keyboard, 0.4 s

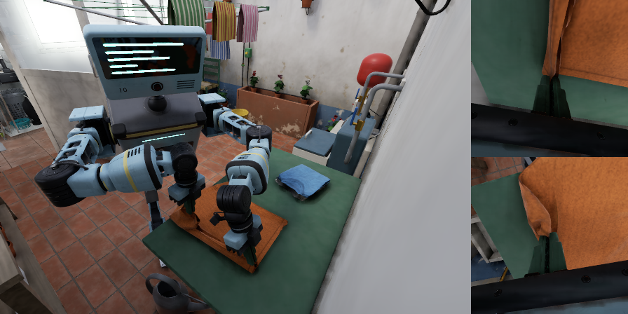R -137 540 497, 0 100 0, 61 0 79, 3. L 63 579 348, 27 94 -22, 62 1 79, 3. Base. Camera 1409, 2 55 84, 100 -3 0

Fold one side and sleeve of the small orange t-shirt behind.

R> d25 f8 w33 e4 L> d8 f3 w12
